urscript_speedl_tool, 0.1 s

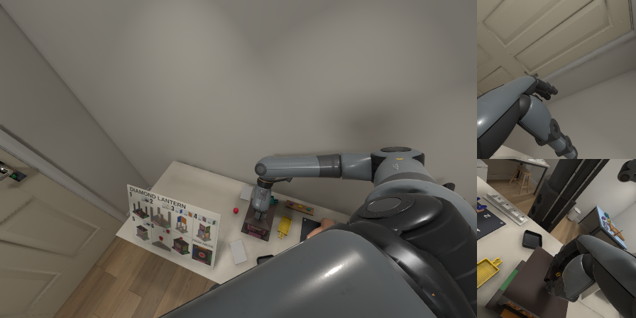R 100 704 279, -1 100 -2, -33 -2 -94, 24, tips 17 25 123, 25 65 124, 6 65 124, -13 42 57. L -523 220 46, 15 -5 99, 95 -25 -16, 96, tips 17 13 122, 29 -106 123, 6 -107 125, -18 -107 121. Base. Head -23 51. Camera 1667, 0 78 63, 100 0 0

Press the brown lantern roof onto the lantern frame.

speedl(in_tool([-0.001, 0.003, 0.023, 0.00, 0.00, 0.00]), a=5) # right
rq_move(231) # right
set_thumb([0.000, 0.000, 0.000]) # right
set_index([0.000, 0.000, 0.000]) # right
set_middle([0.000, 0.000, 0.000]) # right
set_ring([0.000, 0.000, 0.000]) # right
speedl(in_tool([0.000, 0.000, 0.000, 0.00, 0.00, 0.00]), a=5) # left
rq_move(0) # left
set_thumb([0.000, 0.000, 0.000]) # left
set_index([0.000, 0.000, 0.000]) # left
set_middle([0.000, 0.000, 0.000]) # left
set_ring([0.000, 0.000, 0.000]) # left
set_base([0.000, 0.000, 0.00])
set_head([0.00, 0.00])
